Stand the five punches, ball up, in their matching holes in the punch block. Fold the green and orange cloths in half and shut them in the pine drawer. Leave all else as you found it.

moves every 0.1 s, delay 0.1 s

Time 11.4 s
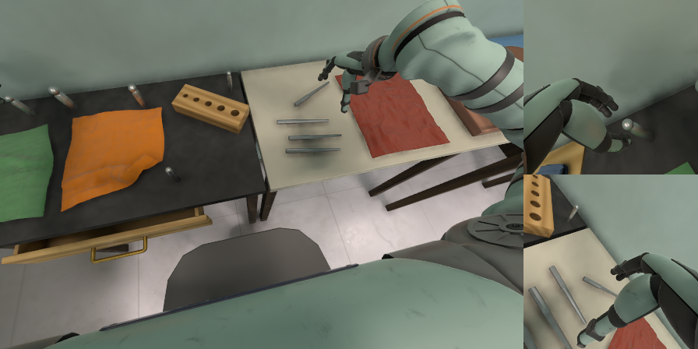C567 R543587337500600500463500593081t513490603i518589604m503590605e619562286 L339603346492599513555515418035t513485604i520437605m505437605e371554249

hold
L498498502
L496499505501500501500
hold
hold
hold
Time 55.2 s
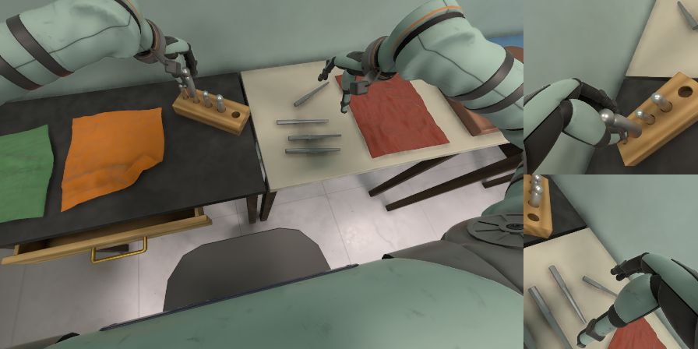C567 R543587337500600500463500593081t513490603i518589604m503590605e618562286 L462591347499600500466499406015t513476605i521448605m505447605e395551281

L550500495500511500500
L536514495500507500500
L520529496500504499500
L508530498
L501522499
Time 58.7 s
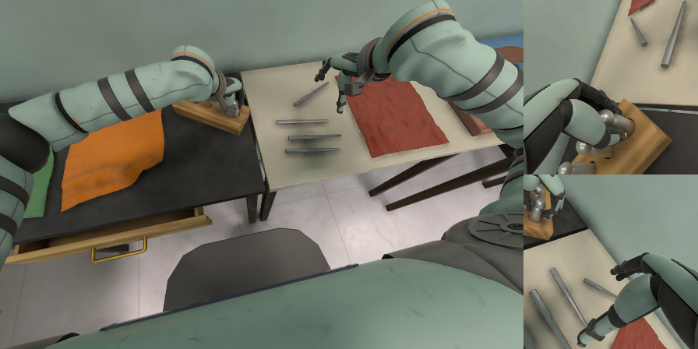C567 R540588338500600501463499593081t513491604i518588605m503588605e617563288 L485612346500600500451500413015t512476605i520448605m505448605e410566287

R461512507503500501500t500512500i500488500m500488500 L499497499t500501500i500499500
R459513507503500501500t500512500i500489500m500488500 L499486498t500502500i500498500m500498500
R461511505503499501500t500512500i500489500m500488500e465525517 L499474499t500502500i500498500m500498500
R470508503503499501500t500514500i500488500m500488500e472520511 L495462499501499500500t500505500i500493500m500494500
R480505502t500513500i500489500m500488500 L487458499501497500500t500510500i500488500m500489500
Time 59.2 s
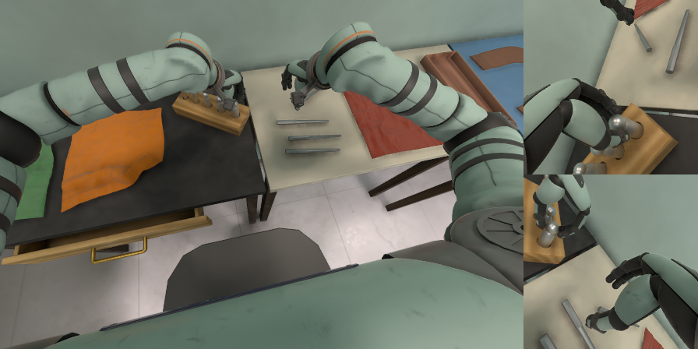C567 R520596342498600505462495592047t513509605i518569606m503569605e600575300 L485605346500600500452500413021t512479605i520445606m505445605e409563287

R490502500501500501500t500504500i500498500m500499500 L470471501501493500500t500508500
Rt501516497i500490498m500495499 L454488503502489500500
Rt500502500i500497500m500497500 L448496504503487500500
Rt500507498i500493499m500496499 L447499504503486500500
Rt501517494i499487496m500491498 L447499504503486501500
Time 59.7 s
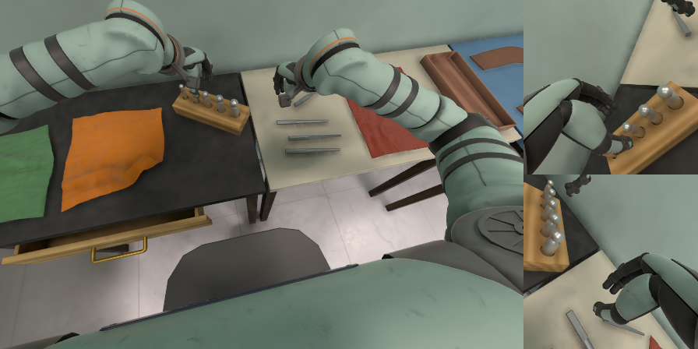C567 R516597342497600506462493592023t513523604i518558605m504560605e595578302 L464595348500600505468504405040t512488605i520434606m505435605e397555282

Rt500497501i500501500m500499500 L447498504503487501500
L448499504503487501500
Rt499488503 L448499504503486501500
L448499504503486500500
L448500503503487500500
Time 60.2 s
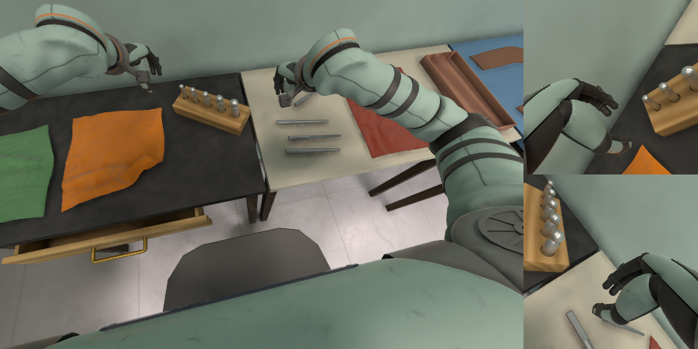C567 R516597342497600506462493592024t513521604i518558605m503558605e596578302 L434595351498599510494510401041t512488605i520434606m505434605e384554270

L447499502503487501500
L448499500503487501500
L449501498503488501500
L448502496503489501500e489495482
L448502493503489501500
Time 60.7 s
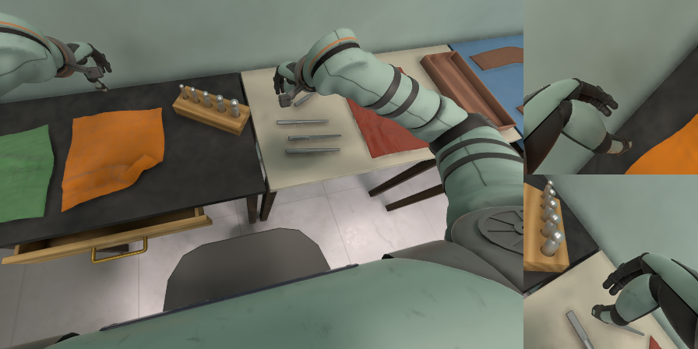C567 R516597342497600506462493592025t513520604i518558605m503558605e596578302 L405596352494599515518515403041t512488605i520434606m505434605e376553258

L449502491503489501500
L450503489502490501500
L450504486502491500500
L450504484502492500500
L452505482502493501500
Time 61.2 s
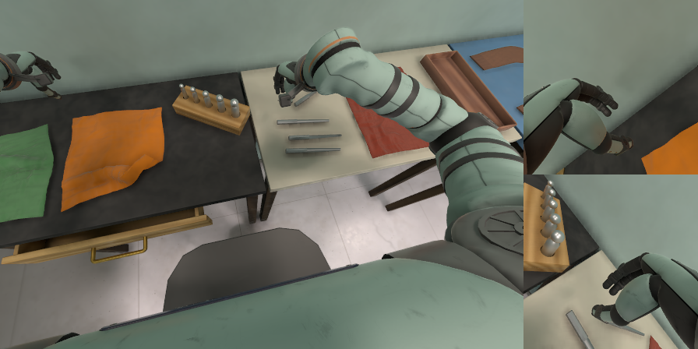C567 R516597342497600506462493592025t513520604i518558605m503558605e596578302 L375598346491598517536520409041t512488605i520434606m505434605e370550246

L453506479502493501500
L453507478502493500500
L454507478501494500500
L454506477501494501500e497495489
L454506476501494501500e498494490
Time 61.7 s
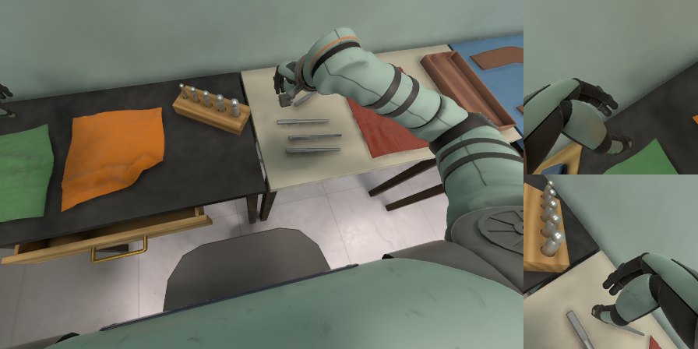C567 R516597342497600506462493592025t513520604i518558605m503558605e596577302 L348603335488597519547522415041t512488605i520434606m505434605e367547235

R501498500 L454506477501494500500
L454506477502494500500
L455507477502494501500
L456507478501494501500
L459506479501495501500
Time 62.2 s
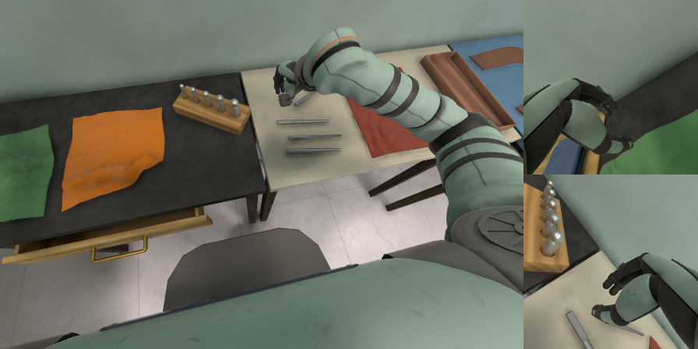C567 R516597343497600506462493592025t513520604i518558605m503558605e596578302 L322608323486597520556525421041t512488605i520434606m505434605e366546230

L469503484501496501500
L479501489501497501500
L490500494
hold
hold
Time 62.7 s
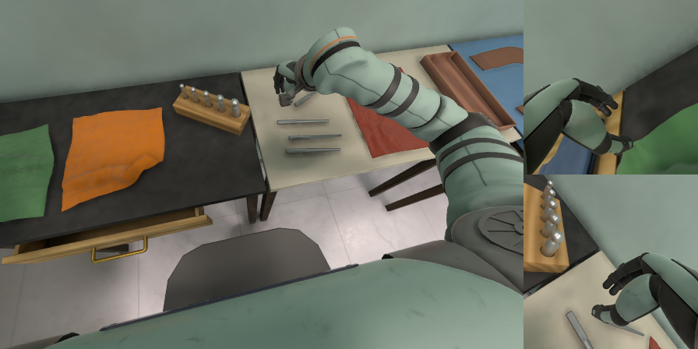C567 R516597343498600506462493592025t513520604i518558605m503558605e596578302 L309610317484596521560526424041t512488605i520434606m505434605e366548231

hold
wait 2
R502499499 L503497500
L504497500
hold
hold
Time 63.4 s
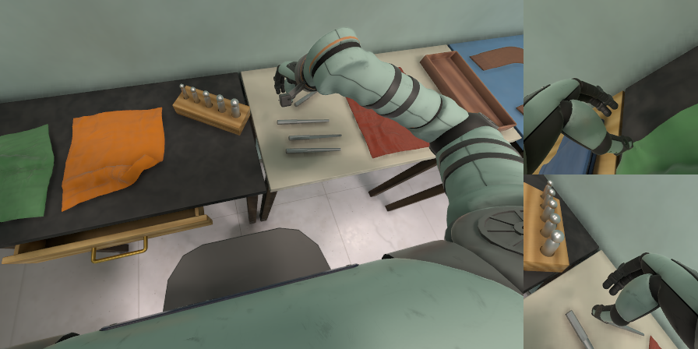C567 R517597343497600506462493592025t513520604i518558605m503558605e596578302 L310610317484596521560526424041t512488605i520434606m505434605e366548231

Lt501497500i500502500m500502500
Lt501494500i500505500m500505500
Li500506500m500505500
Lt500495500i500506500m500505500
Lt500495500i500506500m500505500
Lt500495500i500506500m500505500
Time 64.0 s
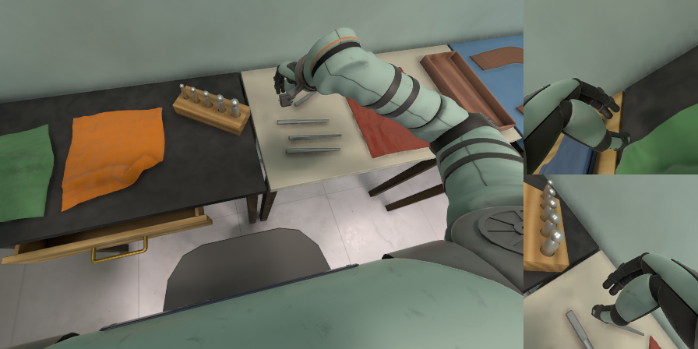C567 R517597343498600506462493592025t513520604i518558605m503558605e596578302 L310610317484596521560526424028t513482605i520441606m505440605e366548231

Lt500495500i500506500m500505500
Lt500495500i500506500m500505500
Lt500495500i500506500m500505500
Lt500495500i500506500m500505500
Lt500495500i500506500m500505500
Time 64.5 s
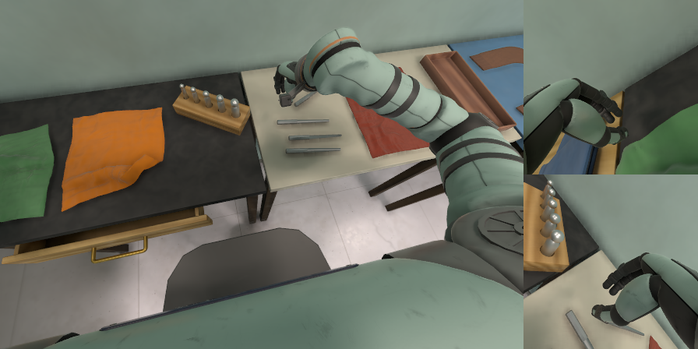C567 R517597343498600506462493592025t513520604i518558605m503558605e596578302 L310610317484596521560526424013t513475605i520450606m505448605e366548231

Lt499495500i500507500m500505500
Lt499495500i500506500m500505500
Lt500494500m500505500
Lt500494500m500505500
Lt500496499i499502499m500502499
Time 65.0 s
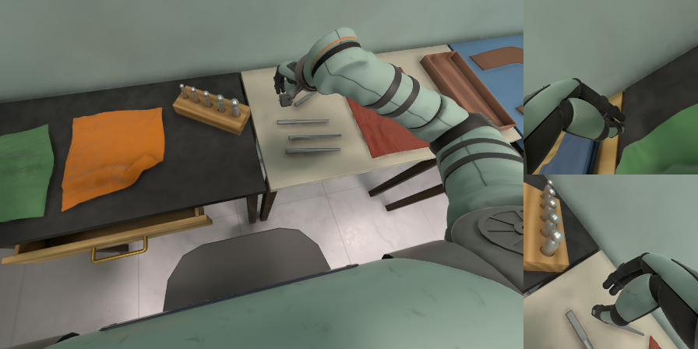C567 R517597343498600506462493592025t513520604i518558605m503558605e596578302 L310610317484596521560526424000t513467605i521458606m505455606e366548231

Lt501490496i498505498m500505497
L501497499t502486494i498507497m500507496
Lt501488495m500506497
Lt500498499i499502499m500501500
L502498499m499501500
L502508498i499501500m499500500
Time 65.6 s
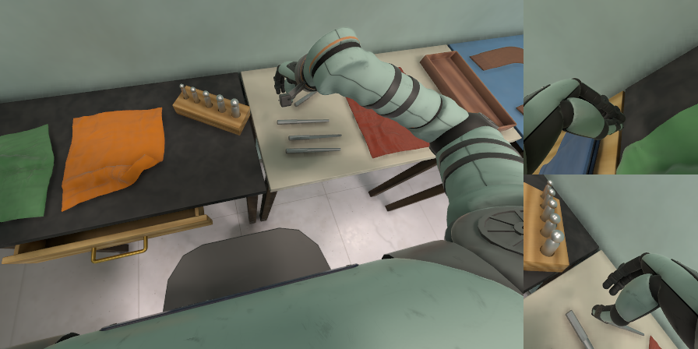C567 R517597343498600506462493592025t513520604i518558605m503558605e596578302 L309610317484596521560526424000t513464604i520459605m506458605e366548231

L503520498499499500500t501497499
L503526498
L503526498500500500500t500496499i499503499m500502499
L502519499
L502512500
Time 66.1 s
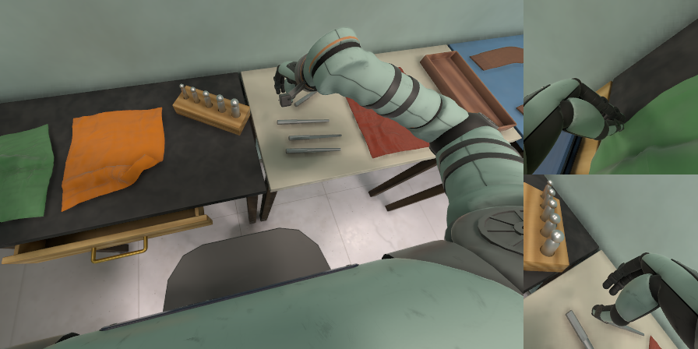C567 R517597343498600506462493592025t513520604i518558605m503558605e596578302 L310622316484597520560525424000t513464604i520458605m505458605e367555233

L503506504504501503500
L505502512509502507500t501495498i499505498
L507500519512503509500t502487495i498509496m499506497
L507500521514504510500t503480491i496512495m499509495
L505498519514503510500t503480491m499509495
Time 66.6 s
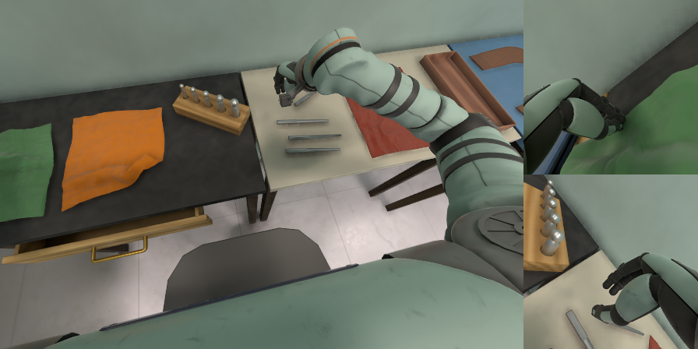C567 R517597343497600506462493592025t513520604i518558605m503558605e596578302 L312625324476591534554542427000t512463604i521461604m505459604e369565233

L503495515512502509500
L502490508507501506500
L502485502
L503475496499500499500
L504467491496500497500t501490496i497503499m499505498
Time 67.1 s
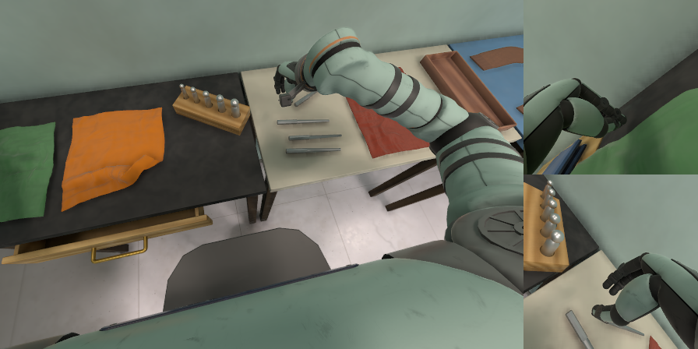C567 R517597343498600506462493592025t513520604i518558605m503558605e596577302 L313620329468583546547556432000t513460603i521462604m505459604e375579233

L508467485491500494500
L511472480487500490500m500505497
L511477476485500489500t502493497i498503499m501504498
L509480474485500490500t501499499i500501500m500501499
L508484479488500491500t500502500i500499500m499499500
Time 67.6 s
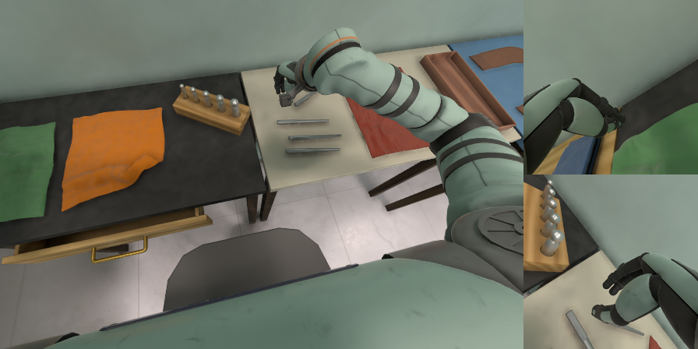C567 R517597343498600506462493592025t513520604i518558605m503558605e596578302 L317606319481594528554534423000t513461603i520460605m505459605e366552225

L507489486491500493500i501499500
L504493492495501496500t500499499e500490502
Lt500499499
L502497499
hold
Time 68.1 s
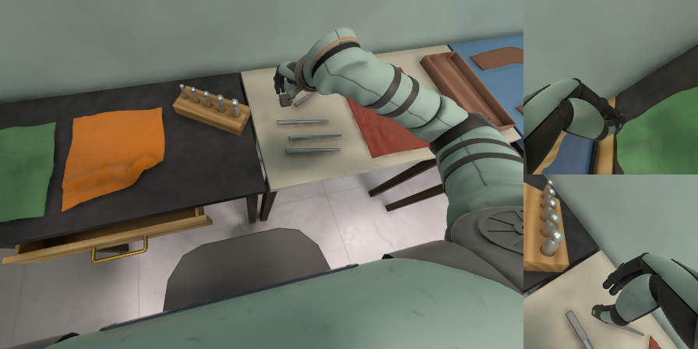C567 R517597343498600506462493592025t513520604i518558605m503558605e596578302 L319603314489598517556520419000t512463603i520461605m504458605e366541224

hold
L511497506499502500500
L522497514498505500500t500507501i503491502m500494502
L532497521497508499500t499524503i504475504m500479504
L540497525496510498500t500538501i504461502m501464501
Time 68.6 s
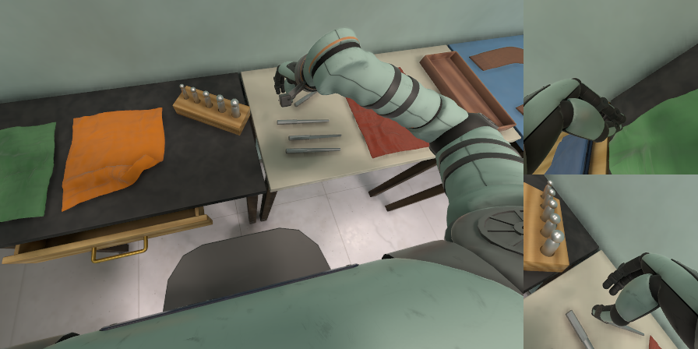C567 R517597343498600506462493592025t513520604i518558605m503558605e596578302 L326603318490598515551518416000t511466603i521458606m504454606e366542225

L546496524495510498500t500534500i500464500m500471500
L548495521496510499500t501521498m501479497
L550494516496511499500i497488497
L552494511496510498500i498495498
L553494506496509498500m500499500
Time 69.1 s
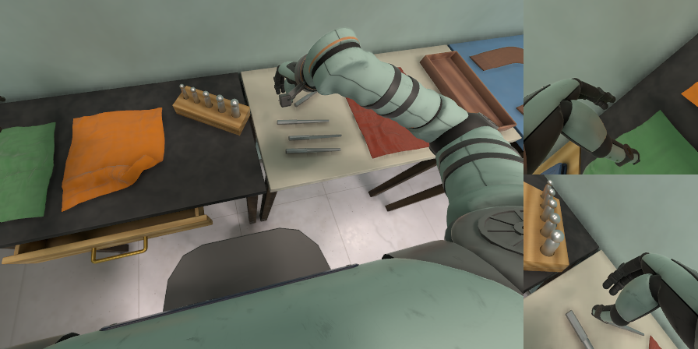C567 R517597343498600506462493592025t513520604i518558605m503558605e596578302 L352601330495600508534510406071t512503604i521419607m505418606e366544231

L553493501497508498500t501500501i499498499m500501500
L553493496497507498500i499498499
L552493491497507499500i500497498
L551492485498506499500t500499500i500497498
L549492482498505498500i500496498
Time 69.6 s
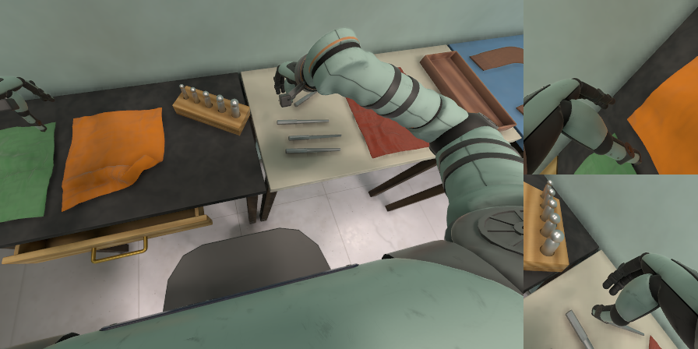C567 R517597343498600506462493592025t513520604i518558605m503558605e596578302 L381599328498600503520503402071t513503605i520421607m505419606e367543233

L547493480498505498500i500496498e501493502
L543493480498504499500i500496498
L533495484498503499500i501497498
L522496489i501497498
L511497494i501497498
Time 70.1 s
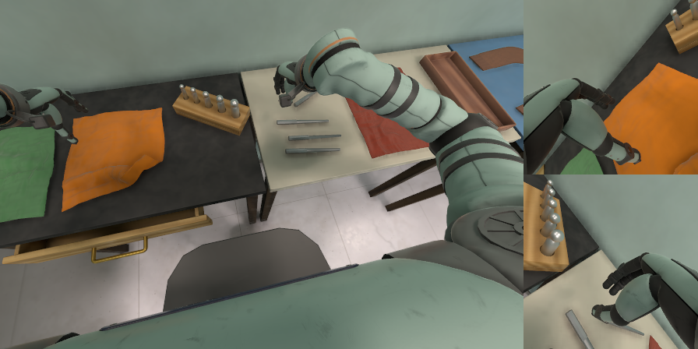C567 R516597343497600506462493592025t513520604i518558605m503558605e596578302 L403596319499600500513500401070t513503605i520421607m505419606e366540233

L503498497i500496498
Li500496498
Li500496498
Li500496498
Li500497498
Li500497498
L500499499i501497498
Li501496498
Li501496498
